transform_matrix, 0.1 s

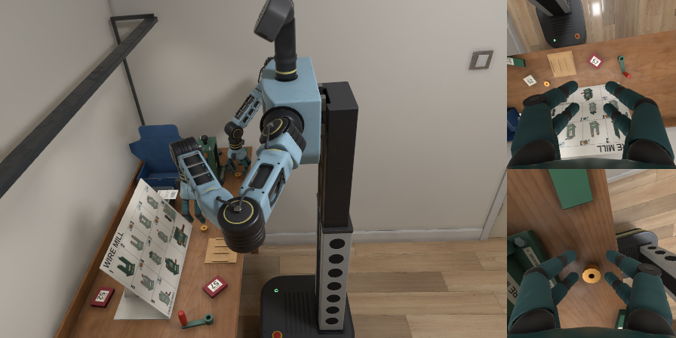R 283 -384 831, 0 1 -100, -96 28 0, 40, tips 19 -28 131, 19 28 131, -19 28 131, -19 -28 131. L 330 236 1140, -1 0 -100, 16 99 0, 37, tips 19 27 131, 19 -26 131, -19 -26 131, -19 26 131. Base. Camera 77 1053 1897, 8 -80 -59, -100 -3 -8
right matrix: -0.276 -0.961 -0.002 0.283 -0.961 0.276 0.005 -0.384 -0.005 0.004 -1.000 0.831; gripper: 0.040; thumb: 0.019 -0.028 0.131; index: 0.019 0.028 0.131; middle: -0.019 0.028 0.131; ring: -0.019 -0.028 0.131
left matrix: -0.987 0.162 -0.005 0.330 0.162 0.987 0.004 0.236 0.006 0.003 -1.000 1.140; gripper: 0.037; thumb: 0.019 0.027 0.131; index: 0.019 -0.026 0.131; middle: -0.019 -0.026 0.131; ring: -0.019 0.026 0.131
base: 0.000 0.000 0.000

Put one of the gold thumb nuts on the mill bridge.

right matrix: -0.282 -0.960 0.003 0.283 -0.960 0.282 0.000 -0.384 -0.001 -0.003 -1.000 0.821
left matrix: -0.987 0.162 -0.006 0.330 0.162 0.987 0.004 0.235 0.006 0.003 -1.000 1.140; middle: -0.019 -0.027 0.132
